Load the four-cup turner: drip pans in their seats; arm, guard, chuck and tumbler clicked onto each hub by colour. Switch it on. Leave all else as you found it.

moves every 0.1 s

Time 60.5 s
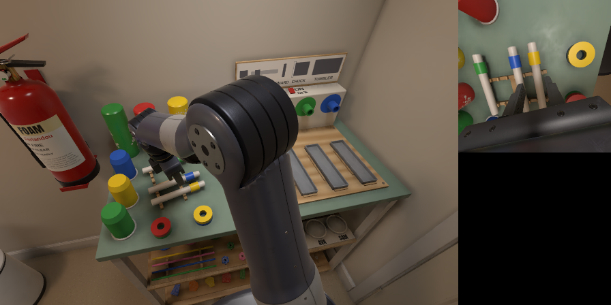C544 R458640358512598514552506415038e503540296 E488544

R482510489501509501500
R488508492500506501500
R494506496500503501500
R499503498
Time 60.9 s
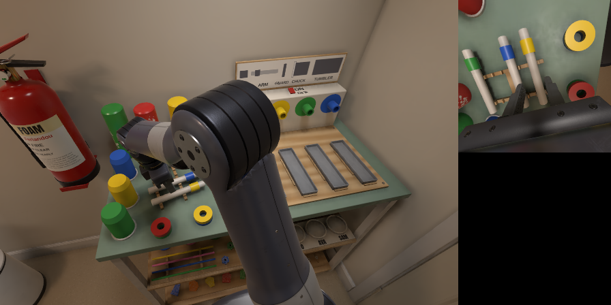C544 R453643355513598514545507411038e499542296 E488544

R501501499
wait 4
R502499500
hold
hold
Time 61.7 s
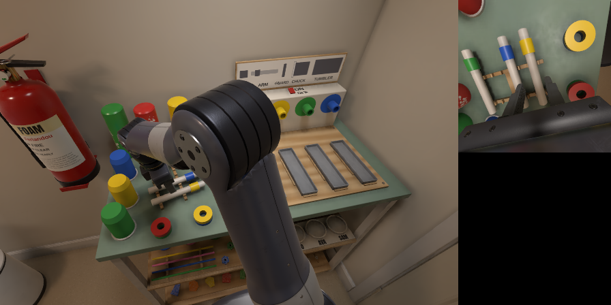C544 R454644355512598514545507411038e499542296 E488544

R501500500
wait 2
R501502500500501500500
R502506501
R503512502
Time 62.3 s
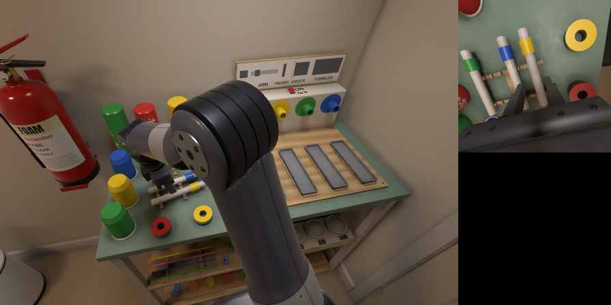C544 R454645355513598514544507411038e498542297 E488544

R504518502
R503522502
R503524502
R503522501500501500500
